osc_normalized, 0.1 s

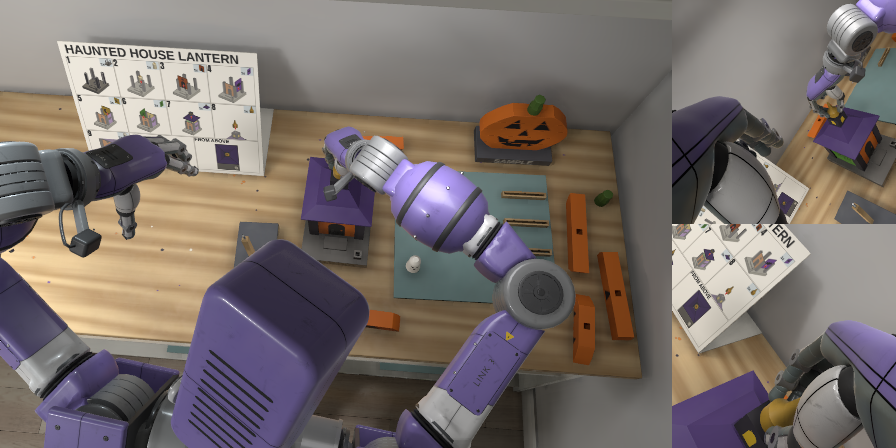R 576 -23 239, 2 1 -100, 81 58 2, 19, tips 14 31 124, 24 64 125, 6 66 125, -10 43 56. L 351 180 501, 0 0 -100, -91 42 0, 96, tips 15 12 123, 21 -106 124, 4 -106 125, -13 -107 122. Base. Camera 111 -113 1146, 36 8 -93, 20 -98 0

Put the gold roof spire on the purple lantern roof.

[0.000, 0.004, 0.000, 0.002, 0.001, -0.308, 0.91, 0.000, 0.000, 0.000, 0.000, 0.000, 0.000, 0.000, 0.000, 0.000, 0.000, 0.000, 0.000, 0.000, 0.000, 0.000, 0.000, 0.000, 0.000, -1.00, 0.000, 0.000, 0.000, 0.000, 0.000, 0.000, 0.000, 0.000, 0.000, 0.000, 0.000, 0.000, 0.000, 0.000, 0.000]
